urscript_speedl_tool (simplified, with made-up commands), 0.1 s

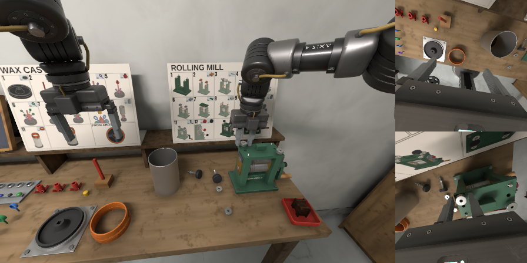R 168 312 439, 0 100 0, 100 0 4, 34. L -268 205 322, 0 100 0, 100 0 10, 110. Base. Camera 498, 0 52 85, 100 0 0

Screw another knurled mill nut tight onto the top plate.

right: speedl(in_tool([-0.006, 0.003, 0.003, 0.00, 0.00, -1.13]), a=5)
right: rq_move(177)
left: speedl(in_tool([0.000, 0.000, 0.000, 0.00, 0.00, 0.00]), a=5)
left: rq_move(0)
set_base([0.000, 0.000, 0.00])
